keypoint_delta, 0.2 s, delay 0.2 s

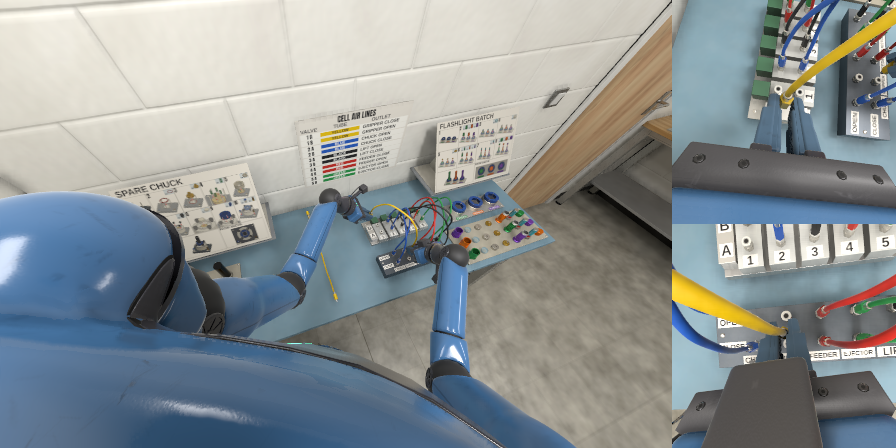R 294 769 417, -23 81 54, 92 0 39, 11. L 129 721 547, 66 71 24, 31 3 -95, 12. Base. Head 22 55. Camera 1733, 0 82 57, 100 0 0

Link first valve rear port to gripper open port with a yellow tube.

R493508516510500504491500496 L510563519500498505507501482 B500500500 E500500
